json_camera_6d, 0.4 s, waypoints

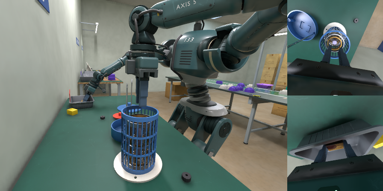R -427 40 989, -51 86 3, 36 24 -90, 49. L -7 15 398, -4 97 23, 31 24 -92, 23. Base. Camera 320, 4 -97 -24
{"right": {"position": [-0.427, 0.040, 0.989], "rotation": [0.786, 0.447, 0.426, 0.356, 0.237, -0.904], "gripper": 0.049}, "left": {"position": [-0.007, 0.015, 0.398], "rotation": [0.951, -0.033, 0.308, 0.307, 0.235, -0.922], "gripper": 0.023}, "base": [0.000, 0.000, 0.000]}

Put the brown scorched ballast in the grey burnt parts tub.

{"right": {"position": [-0.427, 0.040, 0.989], "rotation": [0.786, 0.447, 0.427, 0.356, 0.237, -0.904], "gripper": 0.062}, "left": {"position": [-0.008, 0.015, 0.398], "rotation": [0.951, -0.033, 0.308, 0.307, 0.235, -0.922], "gripper": 0.023}, "base": [0.000, 0.000, 0.000]}
